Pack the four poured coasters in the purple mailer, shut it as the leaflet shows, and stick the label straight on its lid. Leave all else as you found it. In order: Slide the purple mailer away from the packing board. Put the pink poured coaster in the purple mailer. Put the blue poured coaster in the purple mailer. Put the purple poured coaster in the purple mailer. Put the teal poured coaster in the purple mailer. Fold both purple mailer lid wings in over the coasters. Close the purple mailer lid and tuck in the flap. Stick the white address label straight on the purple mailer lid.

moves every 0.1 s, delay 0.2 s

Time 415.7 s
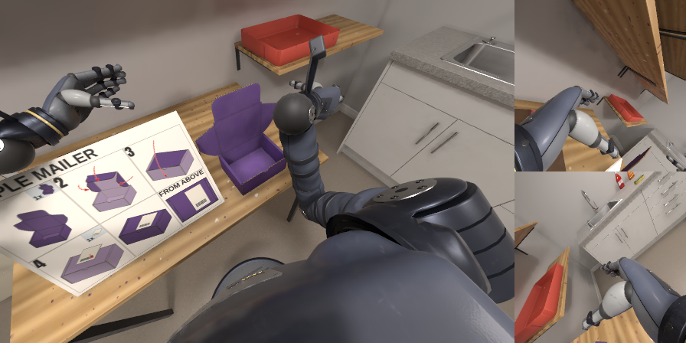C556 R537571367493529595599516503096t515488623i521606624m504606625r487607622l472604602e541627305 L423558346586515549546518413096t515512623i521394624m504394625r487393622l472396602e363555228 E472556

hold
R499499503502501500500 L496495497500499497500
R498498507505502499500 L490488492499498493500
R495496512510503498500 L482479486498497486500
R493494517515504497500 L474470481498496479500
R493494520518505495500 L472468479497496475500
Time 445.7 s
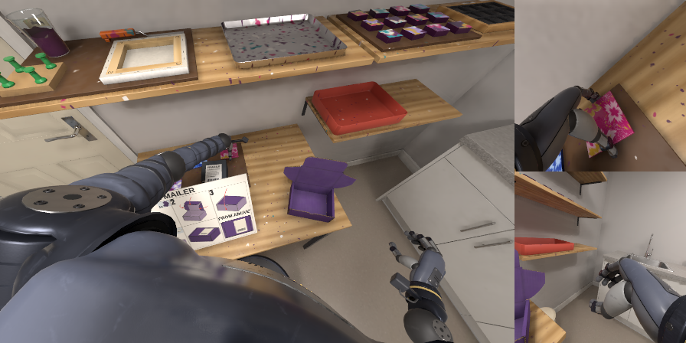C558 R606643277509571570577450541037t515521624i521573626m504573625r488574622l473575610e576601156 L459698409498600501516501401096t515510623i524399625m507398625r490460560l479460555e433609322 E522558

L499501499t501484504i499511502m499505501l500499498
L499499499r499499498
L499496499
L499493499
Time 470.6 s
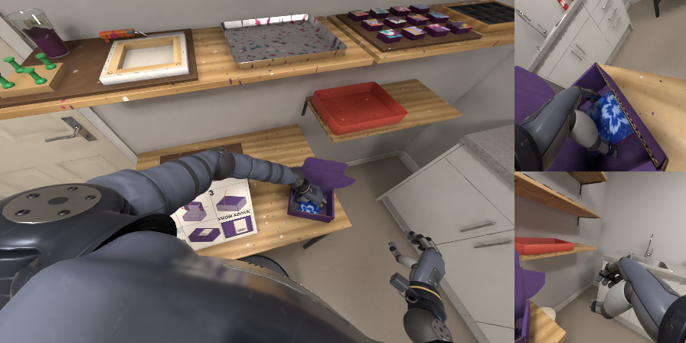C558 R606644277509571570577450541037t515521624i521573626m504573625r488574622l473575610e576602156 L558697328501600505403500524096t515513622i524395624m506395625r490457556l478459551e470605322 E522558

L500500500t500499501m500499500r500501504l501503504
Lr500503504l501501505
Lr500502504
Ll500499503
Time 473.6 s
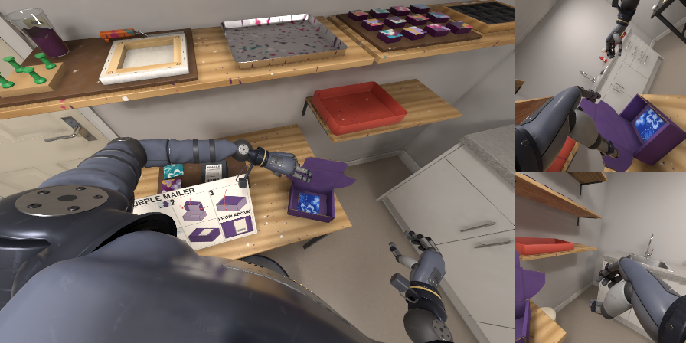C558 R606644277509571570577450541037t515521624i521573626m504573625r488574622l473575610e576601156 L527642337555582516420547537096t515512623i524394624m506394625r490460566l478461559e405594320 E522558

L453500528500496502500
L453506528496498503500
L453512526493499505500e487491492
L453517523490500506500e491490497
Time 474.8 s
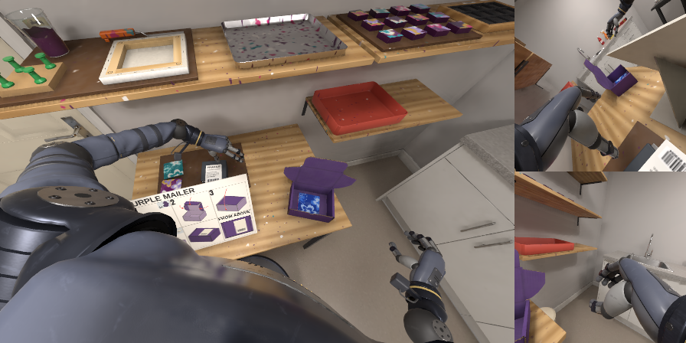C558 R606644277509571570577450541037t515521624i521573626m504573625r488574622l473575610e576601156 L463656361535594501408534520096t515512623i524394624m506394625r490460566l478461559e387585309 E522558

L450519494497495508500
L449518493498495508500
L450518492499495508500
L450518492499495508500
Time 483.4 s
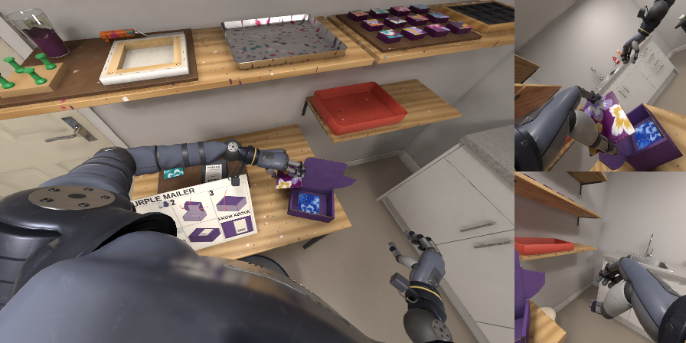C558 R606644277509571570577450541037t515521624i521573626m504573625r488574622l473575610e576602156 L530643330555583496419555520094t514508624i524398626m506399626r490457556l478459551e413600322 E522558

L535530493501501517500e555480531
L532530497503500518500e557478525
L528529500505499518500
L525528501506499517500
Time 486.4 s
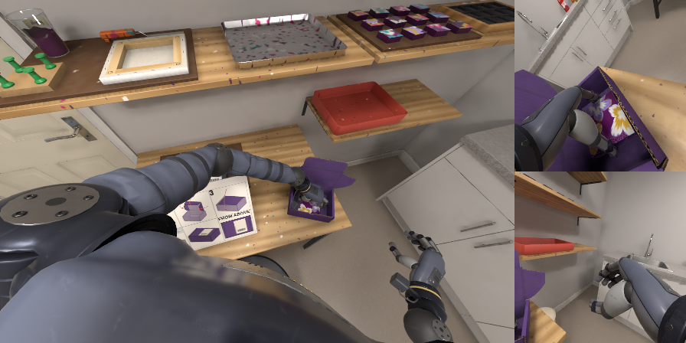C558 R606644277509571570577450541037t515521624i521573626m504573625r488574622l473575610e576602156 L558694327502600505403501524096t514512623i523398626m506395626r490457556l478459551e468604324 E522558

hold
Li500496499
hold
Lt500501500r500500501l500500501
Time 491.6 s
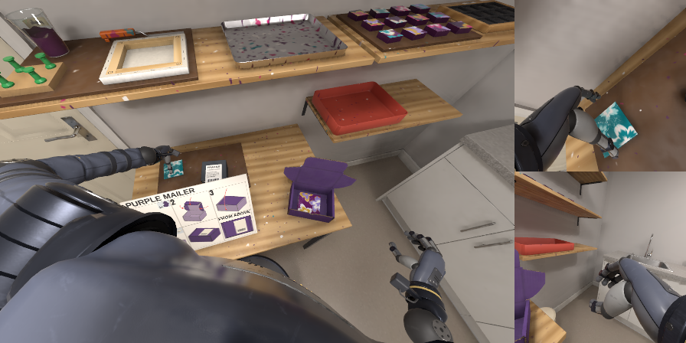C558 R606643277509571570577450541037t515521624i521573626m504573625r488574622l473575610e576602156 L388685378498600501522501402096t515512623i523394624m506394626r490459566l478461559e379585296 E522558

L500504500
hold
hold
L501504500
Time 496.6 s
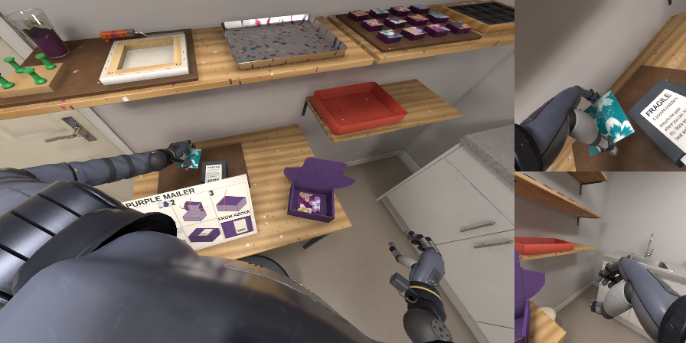C558 R606644277509571570577450541037t515521624i521573626m504573625r488574622l473575610e576602156 L423667376505597524482525405094t516508624i523398625m506399625r490458556l478458551e374582289 E522558

L546474494509511499500t499484503i500508502m500508501r499499499
L546474495509511500500e504508503
L546476494508511500500e506510505
L547477493508511499500e507512505
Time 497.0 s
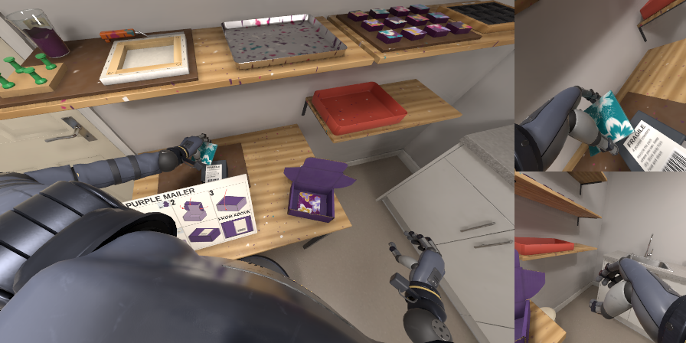C558 R606644277509571570577450541037t515521624i521573626m504573625r488574622l473575610e576602156 L444655374511593536467537413095t515508624i524398625m506399625r490457556l478458551e375585289 E522558

L547478491509512499500e509514505
L548479490509513500500
L548480489508514500500
L548482487508514500500
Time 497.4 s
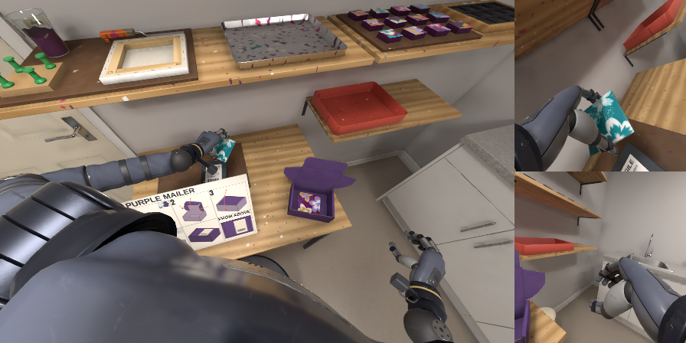C558 R606644277509571570577450541037t515521624i521573626m504573625r488574622l473575610e576602156 L467644370519587546451549428094t515508624i524398625m506399625r489457556l478458551e379591292 E522558

L548485485507515500500
L548488482507516501500
L546491479506517501500
L545495474505518502500
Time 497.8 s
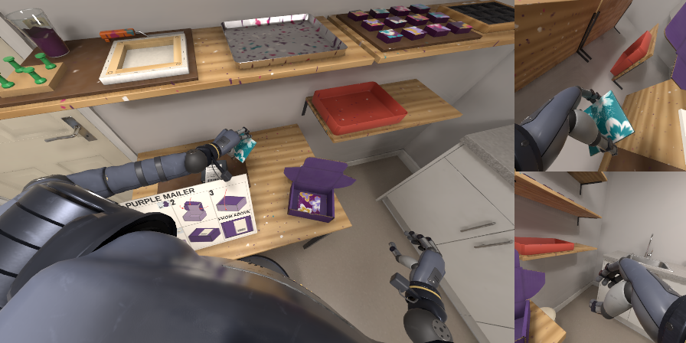C558 R606644277509571570577450541037t515521624i521573626m504573625r488574622l473575610e576602156 L486638365528582550438555444094t515508624i524398625m506399625r489457556l478458551e386598296 E522558

L543498470504518504500e515502521
L540501466502518505500e516499523
L536505464500517506500e517498523
L534509463498517507500
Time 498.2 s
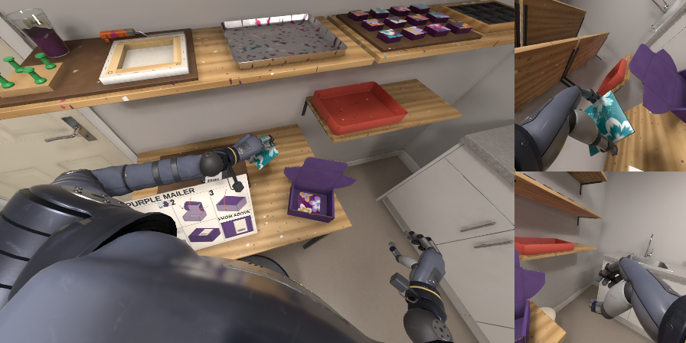C558 R606644277509571570577450541037t515521624i521573626m504573625r488574622l473575610e576602156 L506636352537580547423555467094t515508624i524398625m506399625r489457556l478458551e393600305 E522558

L533513463497516508500t501485503
L534517465496515510500
L536521468495513512500
L538526476493511513500
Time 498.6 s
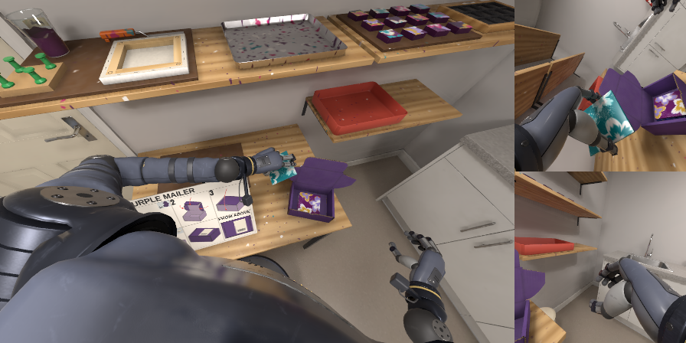C558 R606644277509571570577450541037t515521624i521573626m504573625r488574622l473575610e576602156 L522641336537586536411544486094t515508624i524398625m506399625r489457556l478458551e405600316 E522558

L540529483492510514500
L541531492492509514500
L542533498492508514500
L541535502492508514500
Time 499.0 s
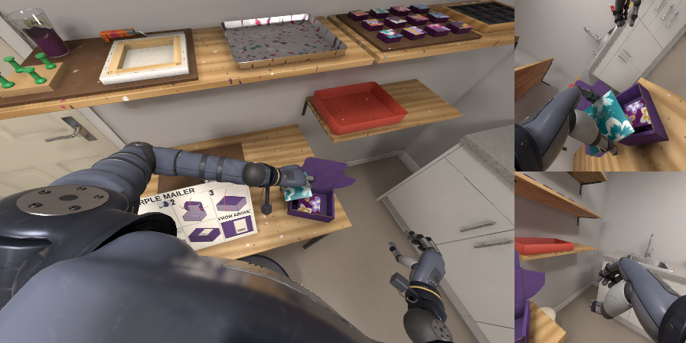C558 R606644277509571570577450541037t515521624i521573626m504573625r488574622l473575610e576602156 L538654325524595521403524499094t516508624i524398625m506399625r489457556l478458551e428600327 E522558

L537535504492509513500
L528531506494512510500
L520525506496513507500
L510519504498509503500
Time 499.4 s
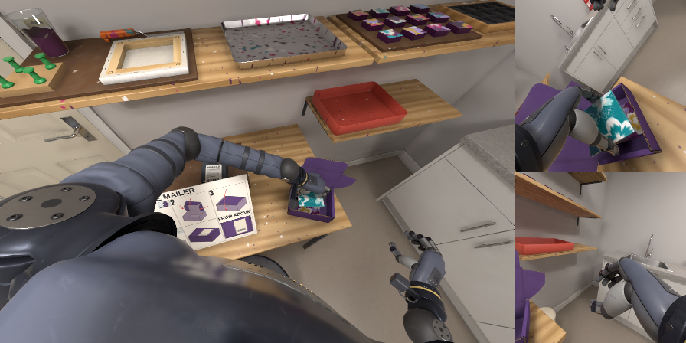C558 R606644277509571570577450541037t515521624i521573626m504573625r488574622l473575610e576602156 L555671326504600507401503514095t516508624i524398625m506399625r489457556l478458551e456593333 E522558

L503514501499505500500
L498509499e504502498
L499502499500501500500t499485503e502499500
Le500499500
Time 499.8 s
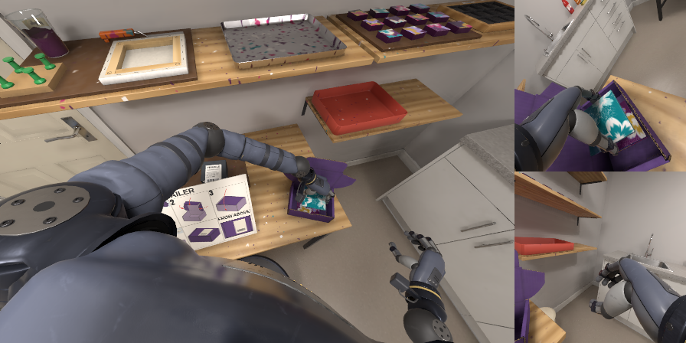C558 R606644277509571570577450541037t515521624i521573626m504573625r488574622l473575610e576602156 L558678327501600505403500523095t516508624i524398625m506399625r489457556l478458551e464593332 E522558

hold
L500501500
L500508500
L500516499
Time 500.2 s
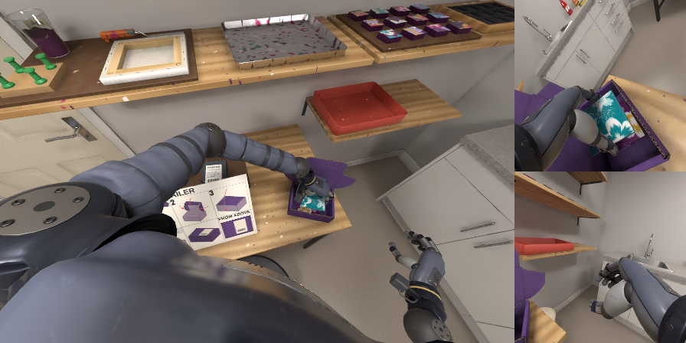C558 R606644277509571570577450541037t515521624i521573626m504573625r488574622l473575610e576602156 L558678327501600505403500524095t515508624i524398625m506399625r489457556l478458551e464593332 E522558

L499523499
L500525500
L500519500
L499512500
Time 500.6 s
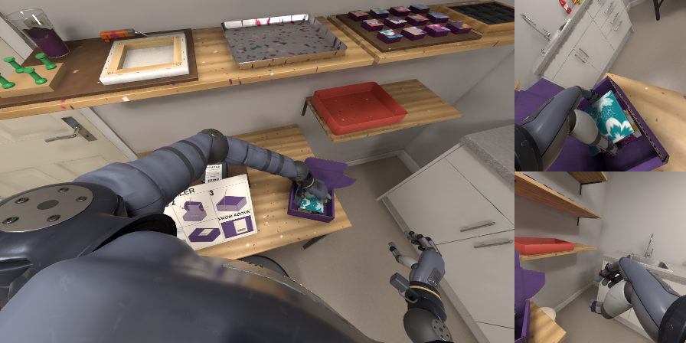C558 R606644277509571570577450541037t515521624i521573626m504573625r488574622l473575610e576602156 L558686327501600505403500524095t515508624i524398625m506399625r489457556l478458551e467599328 E522558

L500507500
L500505499
hold
hold
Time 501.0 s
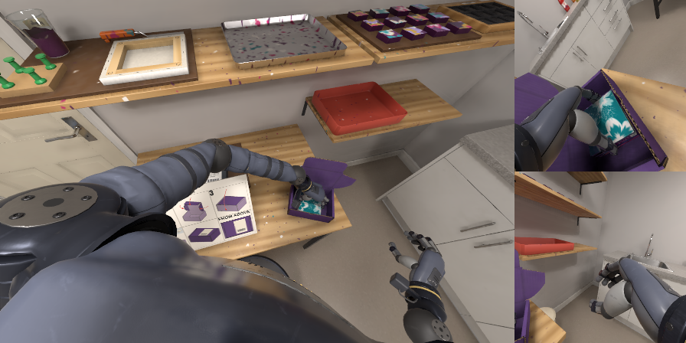C558 R606644277509571570577450541037t515521624i521573626m504573625r488574622l473575610e576602156 L558692327501600505403500524095t515508624i524398625m506399625r489457556l478458551e468602325 E522558

hold
L500500501500501500500t500492502i500504501m500504500
L500499501t500501500i500501500m500501500
Lt500501500i500498500m500498500
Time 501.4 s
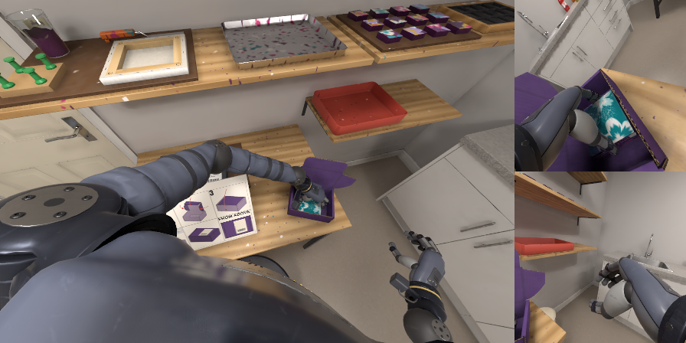C558 R606644277509571570577450541037t515521624i521573626m504573625r488574622l473575610e576602156 L558692327501600505403500525095t515509624i524398625m506399625r489457556l478458551e468602325 E522558

Lt500502499i500497499m500497500
Li500497499m500496500
hold
Lm500498500r500501502l500500502
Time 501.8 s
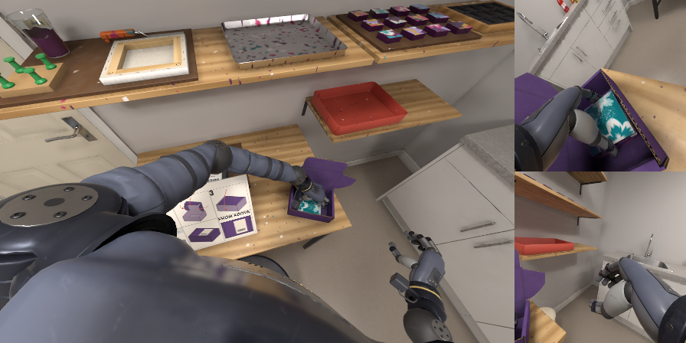C558 R606644277509571570577450541037t515521624i521573626m504573625r488574622l473575610e576602156 L558692327501600505403500525096t515512623i524395624m506395625r489457556l478458551e468602325 E522558

Li500499500r500502506l501502505
Lr500501505l500501503
Ll501502505
Lr501502503
Lr501502504
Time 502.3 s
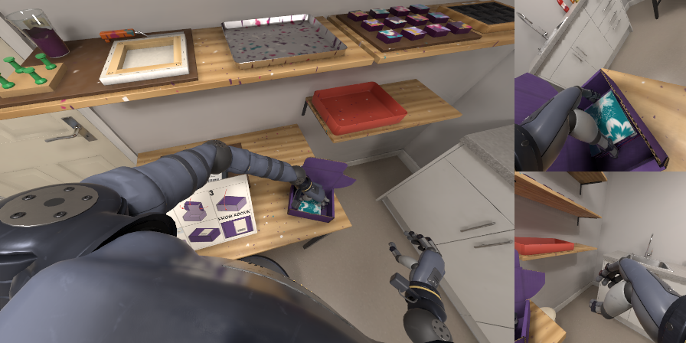C558 R606644277509571570577450541037t515521624i521573626m504573625r488574622l473575610e576602156 L558692327501600505403500525096t515512623i524394624m506394625r490459561l478460555e468602325 E522558

Lr500501503l500500502
hold
Lr500499501
Lr500499501
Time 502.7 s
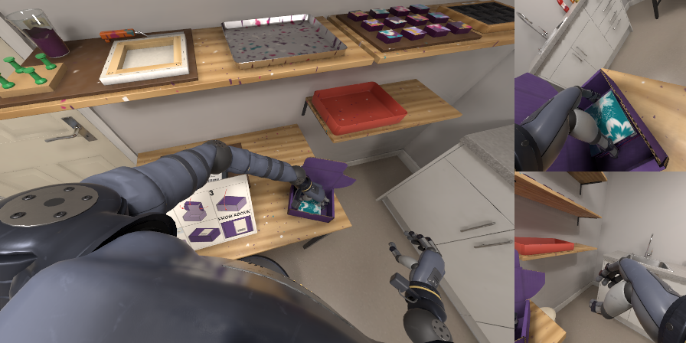C558 R606644277509571570577450541037t515521624i521573626m504573625r488574622l473575610e576602156 L558692327501600505403500525096t515512623i524394624m506394625r490460565l478461559e468602325 E522558

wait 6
L500499500
hold
L499492500
L499481500e495485513
R505502503498500500500 L500472499499497498500
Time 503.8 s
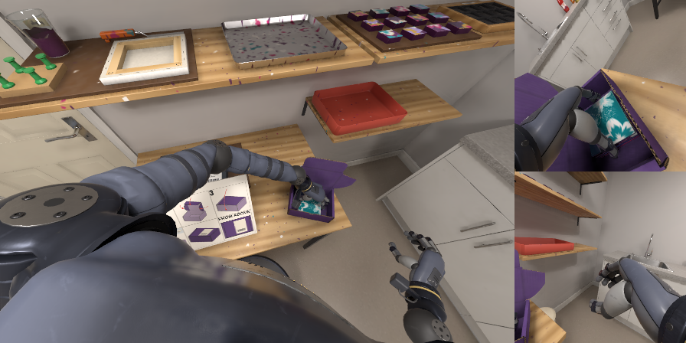C558 R606644277509571570577450541037t515521624i521573626m504573625r488574622l473575610e576602156 L558691327501600505403500525096t515512623i524394624m506394625r490460566l478461559e467601326 E522558

R516506508494499501500 L499470497496492496500
R527511514490497502500 L498471495494488493500
R536516519486496503500e573472533 L499472492495487489500
R541518523483495504500 L499471487495487488500
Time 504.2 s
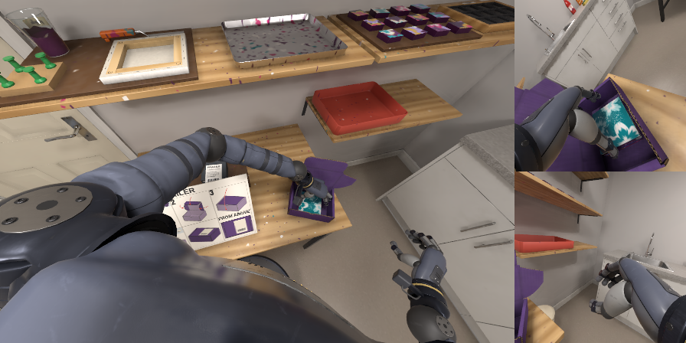C558 R612646280506576564576455546037t515521624i521573626m504573625r488574622l473575610e590598161 L558677326507600501401507514096t515512623i524394624m506394625r490460566l478461559e461595332 E522558

R543517525482495504500 L498467485495486488500
R543515523483496503500 L498462486495485490500
R542513520484496502500e531483541 L499458488495485494500
R540512520484497503500e518497535 L501456490494484497500
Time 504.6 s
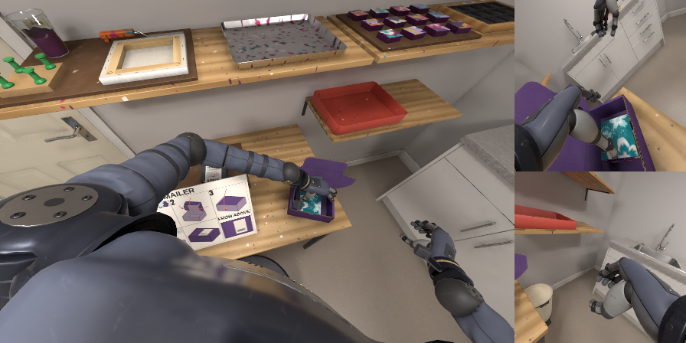C558 R630655289498590543575473561037t515521624i521573626m504573625r488574622l473575610e617584181 L558663320525597497403524492096t515512623i524394624m506394625r490460566l478461559e445605327 E522558

R540511521484497503500e512506536 L503455493493483500500
R540509522483497503500e507513537 L504455497493484502500
R537508522482497503500e505515541 L504458503492484503500
R532506521482497503500 L503462507490484502500
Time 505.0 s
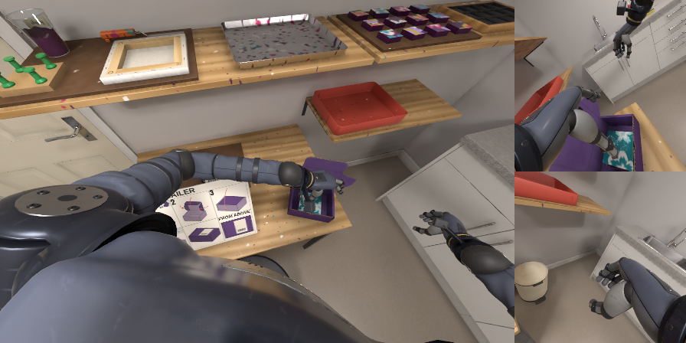C558 R647660296493597522573490568037t515521624i521573626m504573625r488574622l473575610e624586197 L559645317527596495408524469096t515512623i524394624m506394625r490460566l478461559e444609323 E522558

R527503519483497502500 L501466513488485501500
R522501516483497502500 L501471518487486500500
R517501512482497501500 L500475523485488499500e505488509
R514501510482498501500 L500479527484490499500
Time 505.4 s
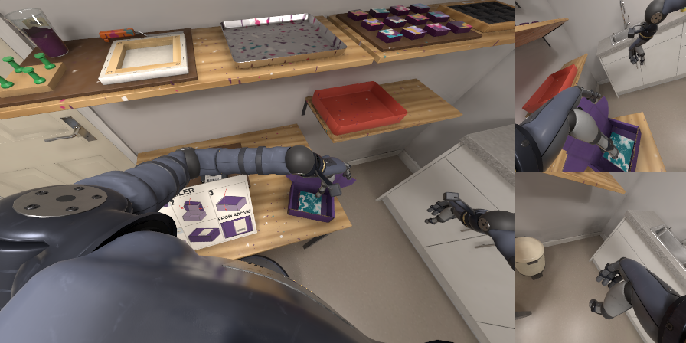C558 R661663304487599492569515571037t515521624i521573626m504573625r488574622l473575610e624592217 L560627322528595484419514443096t515512623i524394624m506394625r490460566l478461559e449607325 E522558

R513502510482498501500 L499482534484491499500
R513502510483498501500 L498484537485491498500
R513501509485498500500 L497486537488490498500
R511500507488498500500 L497490531491491499500
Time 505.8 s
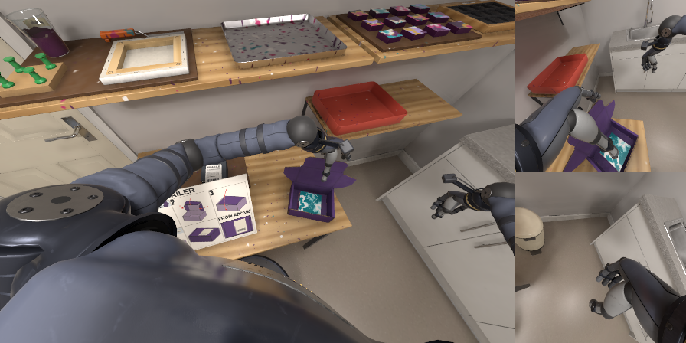C558 R666664307484594468566534567037t515521624i521573626m504573625r488574622l473575610e621592240 L560620333532589468428501431096t515512623i524394624m506394625r490460566l478461559e449602329 E522558

R506500504 L498494517
hold
R501500498500500499500 L500499499
hold
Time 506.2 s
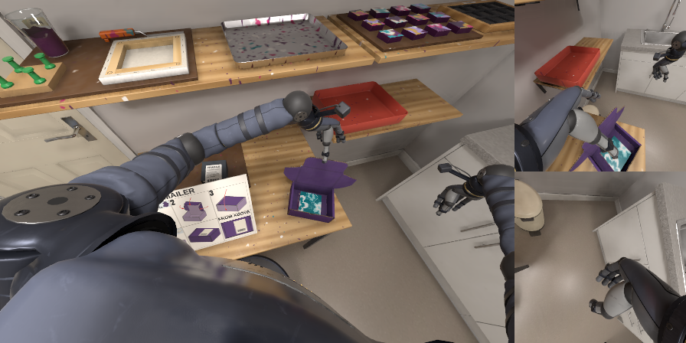C558 R670664309484588455565543563037t515521624i521573626m504573625r488574622l473575610e618589252 L559616343537585462435494425096t515512623i524394624m506394625r490460566l478461559e450600330 E522558

L500500500500499500500
hold
hold
Li499500500r500501505l501501501
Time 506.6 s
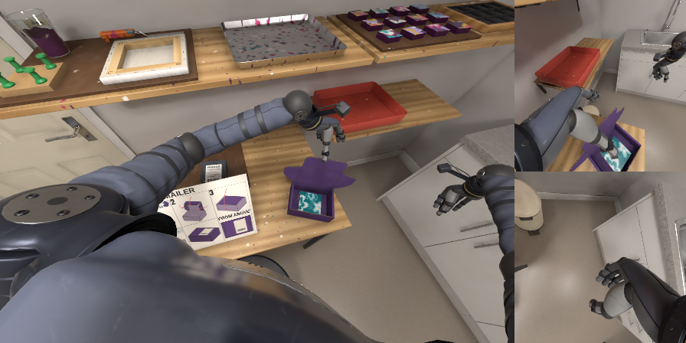C558 R670664309485588455565543563037t515521624i521573626m504573625r488574622l473575610e617589252 L559616343537585462435494424096t515512623i524394624m506394625r490460566l478461559e450600330 E522558

L500500499i498500500m499500500r499497528l502503516
Li498500500m498500500r496470552l499488540
Li498500500r496441547l493454545
Lr498444524l492435524
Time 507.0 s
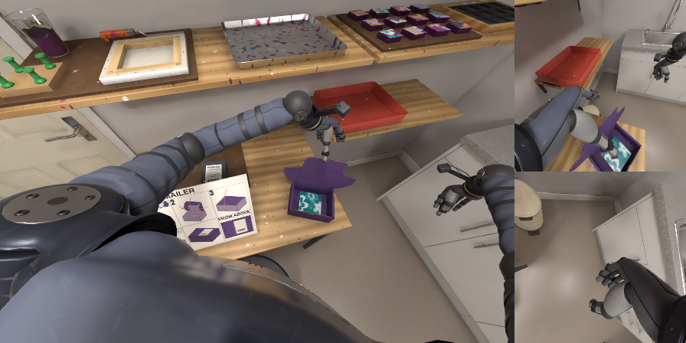C558 R670664309485588455565543563037t515521624i521573626m504573625r488574622l473575610e617589252 L559616343537585462435494424096t515512623i522394624m506394625r490461586l480464570e450600330 E522558

Lr501465504l493449501
Lr501484498l500480495
Lt500501500l501493496
Lt500501500 B499500504
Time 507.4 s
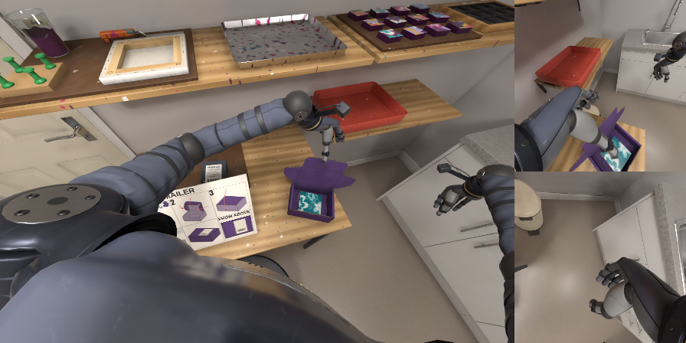C558 R670664309485588455565543563037t515521624i521573626m504573625r488574622l473575610e618589252 L559616343537585462435494424096t515511623i521394624m504394625r487398623l471399604e450600330 E522558

B496500515
B492500530
R498498501 L497499500 B489500545
R497498501 B486499557
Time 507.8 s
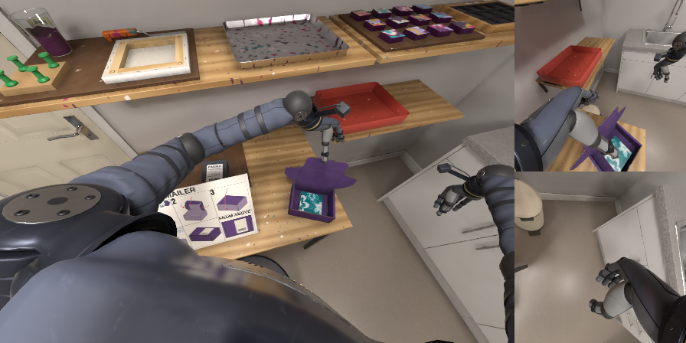C558 R670664309485588455565543563037t515521624i521573626m504573625r488574622l473575610e616589253 L559616343537585462435494424096t515512623i521394624m504394625r487393621l472395602e447600329 E522558

R497498502 L496499500 B484499566
B483499570
B482499571
B482499569
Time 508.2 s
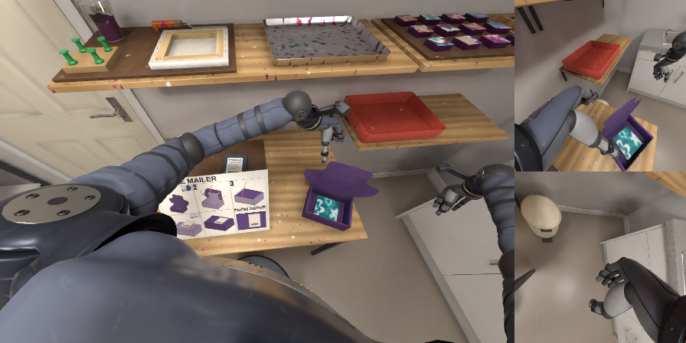C558 R670664309485588455565543563037t515521624i521573626m504573625r488574622l473575610e616589255 L559616344537585462435494424096t515512623i521394624m504394625r487393621l472395602e446600328 E522558

R500500499 B483499565
B486499557
R500500499 B489499545
B492500531
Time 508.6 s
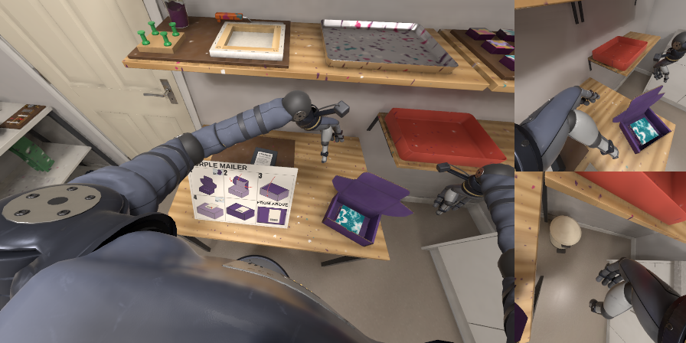C558 R670664310485588455565543563037t515521624i521573626m504573625r488574622l473575610e616589255 L559616344537585462435494424096t515512623i521394624m504394625r487393621l472395602e447600329 E522558

L503501500 B495500516
R503501497 L504500499 B495500501
B485500485
R501500498 B470501470
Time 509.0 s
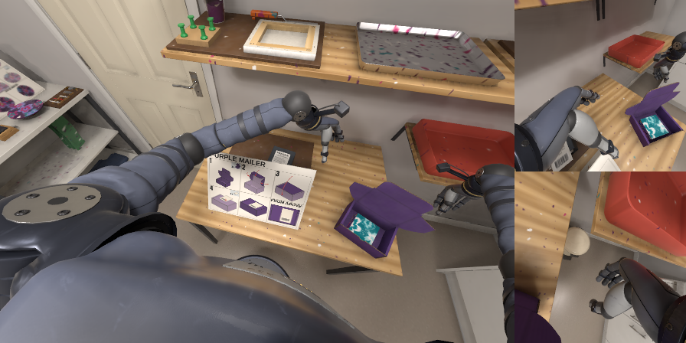C558 R670664309485588455565543563037t515521624i521573626m504573625r488574622l473575610e618589251 L559616343537585462435494424096t515512623i521394624m504394625r487393621l472395602e450600330 E522558

R499498494 L499498494 B457501458
L498495489 B449502452
R497495490501500500500 B446502449
B448502452
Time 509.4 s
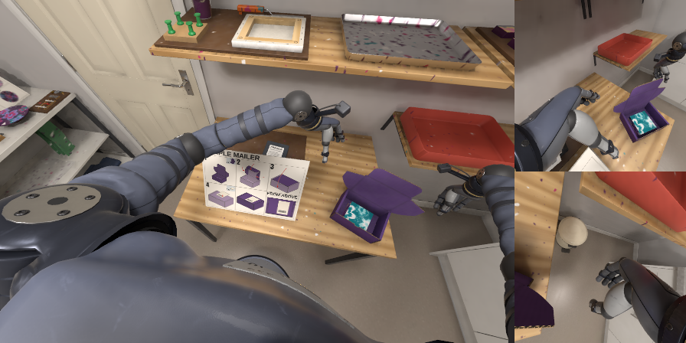C559 R669665306485588454565544563037t515521624i521573626m504573625r488574622l473575610e617590246 L559616341537585462435494424096t515512623i521394624m504394625r487393621l472395602e448600326 E522558

B456501460
L499504509 B470501472
B487500487
R501504510 L501505511 B503500491
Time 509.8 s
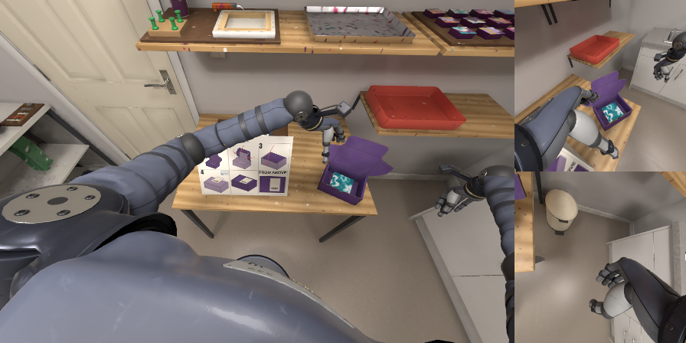C557 R671663310485589456565543563037t515520624i521573626m504573625r488574622l473575610e618590254 L560615344537585463435495424096t515512623i521394624m504394625r487393621l472395602e451600334 E522558

B518500481
R502501499 L501500500 B531499463
B542498448
R504504499 L505502500 B549497440
